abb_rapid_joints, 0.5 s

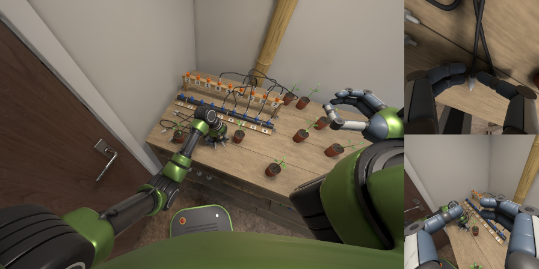R joints 75 26 141 143 -109 88, 320 -356 1324, 85 49 -17, 50 -87 0, 27, tips 0 -23 129, 12 21 130, -12 22 131. L joints -35 22 85 32 -90 127, 477 -130 860, -7 8 -99, -8 -99 -8, 18, tips 0 17 127, 12 -18 130, -12 -18 130. Torso joints 618. Base. Camera 98 -11 1608, 51 -7 -86, -13 -99 0
T_ROB_R: MoveAbsJ [74.7,25.8,140.5,143.2,-108.7,88.4], vmax, fine, tool0;
T_ROB_R: g_MoveTo 27.0;
T_ROB_R: Set_thumb [0.0,-22.6,129.5];
T_ROB_R: Set_index [11.5,21.5,130.4];
T_ROB_R: Set_middle [-11.5,21.5,130.9];
T_ROB_L: MoveAbsJ [-35.5,21.7,84.9,32.1,-89.6,127.0], vmax, fine, tool0;
T_ROB_L: g_MoveTo 17.6;
T_ROB_L: Set_thumb [0.0,17.1,127.3];
T_ROB_L: Set_index [11.5,-17.7,130.5];
T_ROB_L: Set_middle [-11.5,-17.6,130.4];
Set_torso [618.4];
Set_base [0.0,0.0,0.0];

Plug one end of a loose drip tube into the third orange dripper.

T_ROB_R: MoveAbsJ [74.7,26.0,140.5,143.2,-108.6,88.5], vmax, fine, tool0;
T_ROB_R: g_MoveTo 26.8;
T_ROB_R: Set_thumb [0.0,-22.5,129.4];
T_ROB_R: Set_index [11.5,21.7,130.3];
T_ROB_R: Set_middle [-11.5,21.7,130.3];
T_ROB_L: MoveAbsJ [-35.6,21.7,85.6,31.8,-91.1,127.9], vmax, fine, tool0;
T_ROB_L: g_MoveTo 26.2;
T_ROB_L: Set_thumb [0.0,26.1,134.4];
T_ROB_L: Set_index [11.5,-17.4,130.3];
T_ROB_L: Set_middle [-11.5,-17.1,130.4];
Set_torso [617.6];
Set_base [-0.1,-0.2,0.0];
